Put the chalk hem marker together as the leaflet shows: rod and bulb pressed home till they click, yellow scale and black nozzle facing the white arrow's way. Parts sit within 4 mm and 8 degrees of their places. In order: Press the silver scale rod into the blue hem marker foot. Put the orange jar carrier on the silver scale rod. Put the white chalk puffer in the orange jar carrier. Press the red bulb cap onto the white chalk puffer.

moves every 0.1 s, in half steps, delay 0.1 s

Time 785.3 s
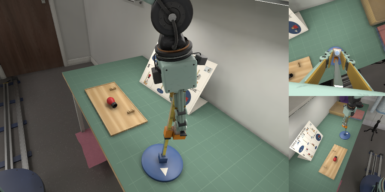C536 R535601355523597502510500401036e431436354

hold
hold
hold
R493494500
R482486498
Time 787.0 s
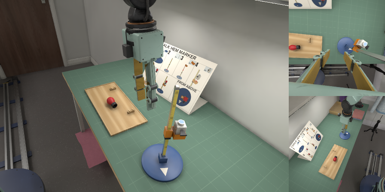C536 R505598381510599488553485417065e419428377

R470524557483468511500
R472524556484468508500
R470524557484468508500
R466524555482468509500
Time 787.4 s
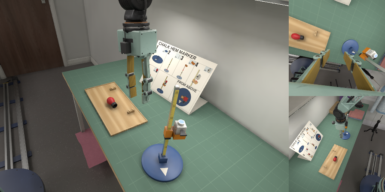C536 R499603393508597478573479435065e420431391

R468524554482468509500
R469524551481468507500
R469524551481468507500
R467526552481470507500
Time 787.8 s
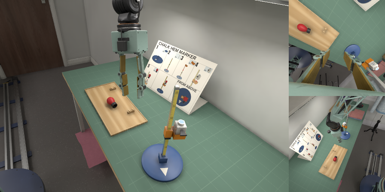C536 R492609405509594466588476459065e419436405

R466524551481470507500
R467524548481468507500
R467524548480468506500
R465524546480468506500
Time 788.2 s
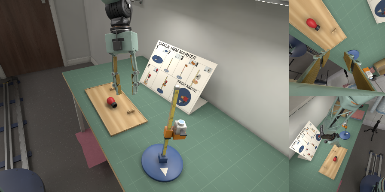C536 R484614416514588455596477485065e416442421

R465526546480468506500
R466526543480470506500
R464526544482470505500
R466526543481468503500
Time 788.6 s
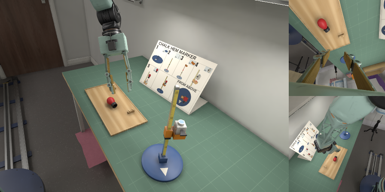C536 R477620426522581446597481512065e412449436

R465526542479468504500
R465528542479468504500
R464528540481468503500
R462528541481468503500
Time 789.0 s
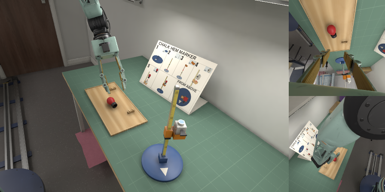C536 R469625435534573441592488538065e405457452

R461532547481470503500
R453538552482470505500
R454538546486476504500
R467536533492484503500
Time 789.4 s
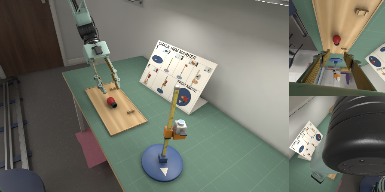C536 R459633445546566441580497559065e397466467

R484528515497492502500
R498516504
R502508496
hold
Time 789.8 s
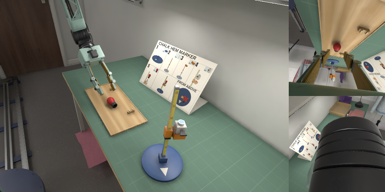C536 R456638448549564441577500564065e396470471

hold
hold
R504514495
R507528488
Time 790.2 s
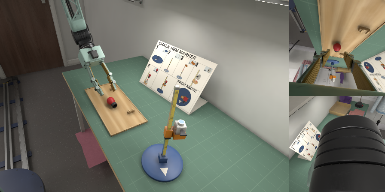C536 R456638448549565441577500564065e396471470

R509540485
R511540484500500500500
R510536486
R510530489
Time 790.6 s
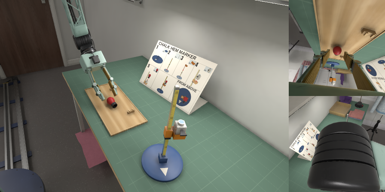C536 R459647445548565441578500563065e401478472

R506520491
R506516494
hold
hold
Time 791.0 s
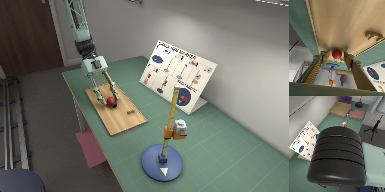C536 R460651443548565441578500563065e403481472

hold
R500500500500500500460
R500500500500500500460
R500500500500500500460
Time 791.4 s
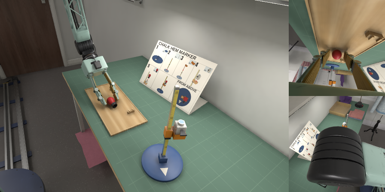C536 R460651443548565441578500563065e403481472

R500500500500500500460
R500500500500500500460
R500500500500500500490
R500500500500500500490
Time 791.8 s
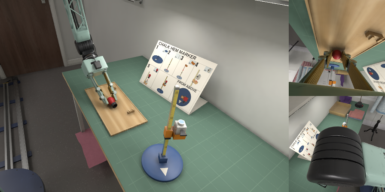C536 R460651443548565441578500563041e403481472

R500500500500500500490
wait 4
R500488500
R500474500
R500462500
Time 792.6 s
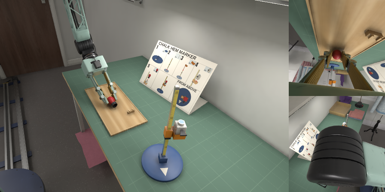C536 R460648443548565441577500563041e402479471

R499458498
R500462500
R500472500
R502486499
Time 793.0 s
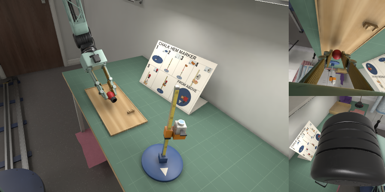C536 R460641443548565442577500563041e400471468

R500496500
hold
hold
R508488497502500499500
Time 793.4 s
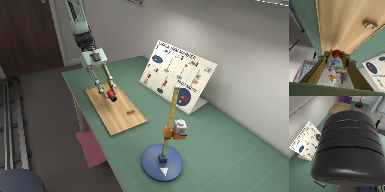C536 R460640443548565441578500563041e400471468

R518474495504502500500
R542458485508508502500
R568450476511512502500
R583444470515514509500
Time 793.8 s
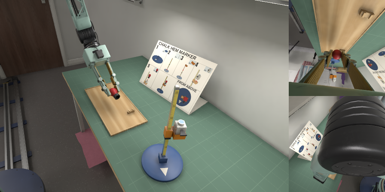C536 R469632440545568442581497559041e404463459

R588442470520512516500
R588440470526508519500
R588440470531502518500
R588440470533496514500
